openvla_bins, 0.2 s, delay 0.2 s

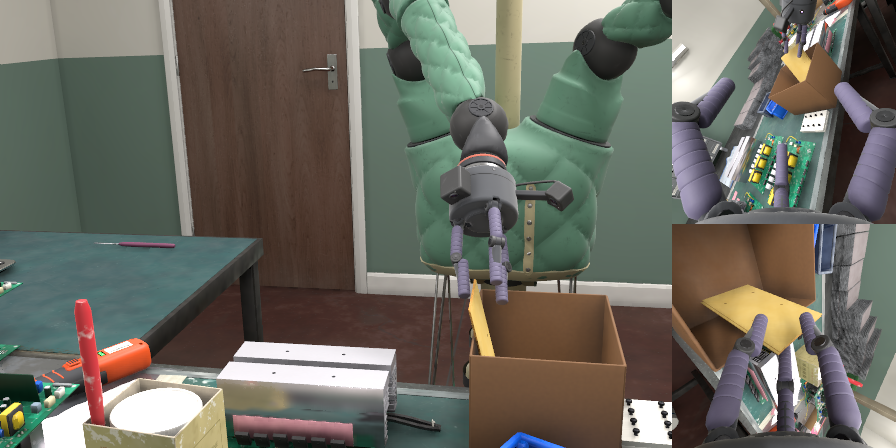R 174 70 864, -7 82 -57, 21 -54 -81, 39. L 498 -26 933, -95 19 -26, -25 10 96, 102. Camera 1236, -4 -96 -27

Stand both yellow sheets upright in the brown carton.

129 102 138 128 128 128 198 128 128 128 128 128 128 255
